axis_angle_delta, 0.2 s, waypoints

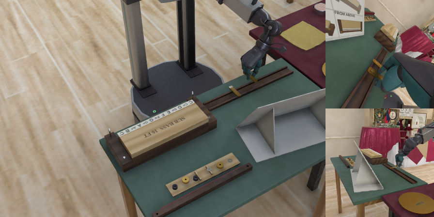R 643 27 69, 0 0 -100, 4 -100 0, 0, tips 15 36 122, 16 63 122, 7 32 75, -8 29 68, -16 30 59. Base. Camera 1743 -938 1334, -64 30 -71, 48 87 -7

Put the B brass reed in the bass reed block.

position: -0.2 -3.9 1.6; rotation: -0.95 -0.30 -0.07 0.1; gripper: 0.0; thumb: 0.1 1.5 -0.6; index: 0.2 -1.4 -0.4; middle: 0.0 -0.1 -0.3; ring: 0.0 0.0 -0.3; little: 0.0 0.0 -0.1
base: 0.0 0.0 0.0
